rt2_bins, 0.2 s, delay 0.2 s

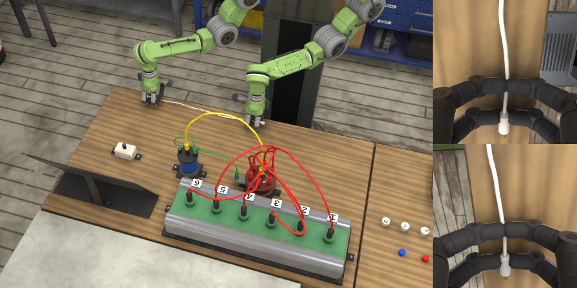R 349 -466 820, 0 0 -100, 100 -2 0, 0, tips 18 -5 129, 18 5 129, -18 10 128, -18 -11 128. L 356 -57 822, 0 0 -100, -100 1 0, 0, tips 18 6 130, 18 -4 130, -18 -10 128, -18 10 128. Base. Camera 1534 191 2252, -58 -20 -79, -30 95 -2

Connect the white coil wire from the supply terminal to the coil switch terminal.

0 128 131 155 128 128 128 255 128 128 128 128 127 128 128 128 128 128 128 128 128 125 155 128 128 128 255 128 128 128 128 128 128 128 128 128 128 128 128 128 128 128
